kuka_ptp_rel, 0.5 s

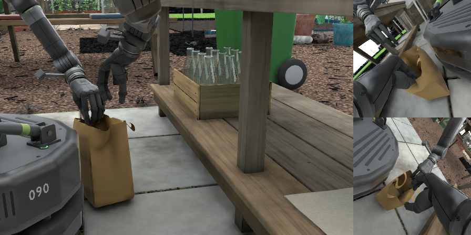R joints 12 42 -26 114 56 -53 -56, 336 -169 305, -1 -2 -100, 19 98 -2, 44, tips 15 17 125, 23 76 125, 6 76 125, -10 40 66, -21 39 60. L joints 78 12 -126 57 -2 34 39, 379 -28 207, -12 -32 -94, 33 88 -34, 0, tips 13 -40 124, 21 -46 124, 4 -47 126, -12 -47 122, -27 -49 109. Torso joints 10. Camera -448 -853 550, 81 51 -28, 53 -85 -1

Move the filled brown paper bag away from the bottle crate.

R: PTP_REL {A1 -3.44, A2 -2.61, A3 2.02, A4 -2.65, A5 -2.55, A6 5.71, A7 2.78}
R: GRIP(44.3)
L: PTP_REL {A1 0.32, A2 0.19, A3 -0.03, A4 0.56, A5 -0.03, A6 -0.29, A7 0.08}
SET_torso({t1 -0.9})
